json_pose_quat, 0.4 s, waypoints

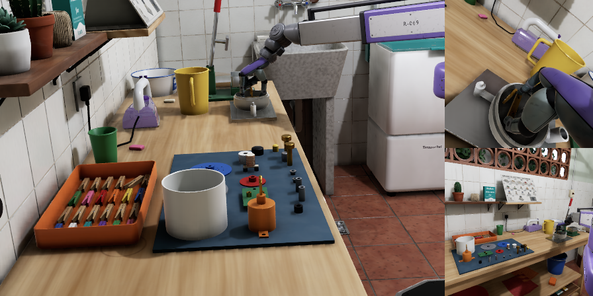R 347 -685 63, 8 11 -99, 87 -49 2, 25, tips 16 15 122, 16 77 123, 7 33 70, -8 29 65, -17 31 56. Base. Camera 1371 894 513, -47 -82 -32, -86 51 -6
{"arm": {"position": [0.347, -0.685, 0.063], "rotation": [0.026, -0.861, -0.504, -0.062], "gripper": 0.025, "thumb": [0.016, 0.015, 0.122], "index": [0.016, 0.077, 0.123], "middle": [0.007, 0.033, 0.070], "ring": [-0.008, 0.029, 0.065], "little": [-0.017, 0.031, 0.056]}, "base": [0.000, 0.000, 0.000]}

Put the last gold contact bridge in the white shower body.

{"arm": {"position": [0.347, -0.685, 0.057], "rotation": [0.024, -0.861, -0.504, -0.060], "gripper": 0.010, "thumb": [0.017, 0.027, 0.120], "index": [0.016, 0.065, 0.122], "middle": [0.007, 0.033, 0.069], "ring": [-0.008, 0.029, 0.064], "little": [-0.017, 0.031, 0.058]}}
